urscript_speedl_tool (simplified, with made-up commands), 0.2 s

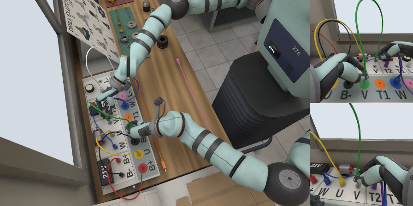R -199 660 282, 3 71 -71, -100 0 -5, 1, tips 14 30 105, 14 50 106, 6 37 54. L -107 659 246, -44 71 55, 79 0 62, 1, tips 13 -30 105, 13 -50 106, 6 -37 54. Base. Camera 746, -3 89 45, 100 3 0

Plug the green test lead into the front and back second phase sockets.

right: speedl(in_tool([-0.005, -0.002, 0.008, -0.05, -0.05, -0.05]), a=5)
right: rq_move(255)
right: set_thumb([0.000, 0.000, 0.000])
right: set_index([0.000, 0.000, 0.000])
right: set_middle([0.000, 0.000, 0.000])
left: speedl(in_tool([-0.009, -0.002, 0.011, 0.02, -0.01, 0.02]), a=5)
left: rq_move(255)
left: set_thumb([0.000, 0.000, 0.000])
left: set_index([0.000, 0.000, 0.000])
left: set_middle([0.000, 0.000, 0.000])
set_base([0.000, 0.000, 0.00])
